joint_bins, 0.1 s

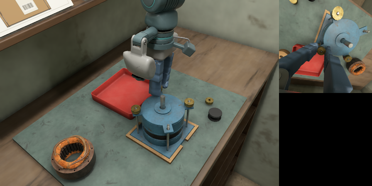R joints 33 37 95 10 50 -24, 529 -290 120, 4 13 -99, 27 95 14, 24. Torso joints 248. Camera 412 180 545, 25 -71 -66, -96 -28 -6

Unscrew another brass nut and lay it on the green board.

127 129 125 123 133 89 1 128
